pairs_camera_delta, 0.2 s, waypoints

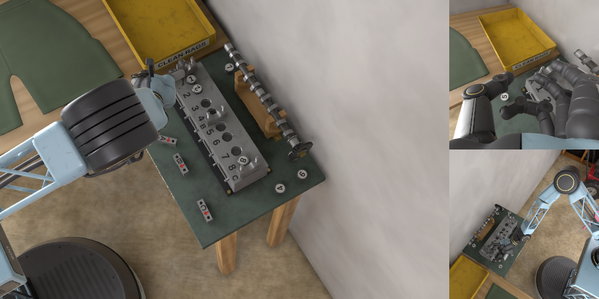R -184 -219 1472, 3 -52 85, 100 2 -2, 40, tips 0 -32 176, 30 60 178, 0 31 179, -30 -25 119. Base. Camera 2252, -1 -39 -92

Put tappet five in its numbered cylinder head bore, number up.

position x=-19 y=+6 z=+4 rotation rx=-3.7 ry=+2.2 rz=+7.9 thumb thumb_x=+0 thumb_y=+0 thumb_z=+0 index index_x=+0 index_y=+1 index_z=+0 middle middle_x=+0 middle_y=+0 middle_z=+0 ring ring_x=+0 ring_y=+0 ring_z=+0 | base forward=+0 left=+0 turn_left=+0.0
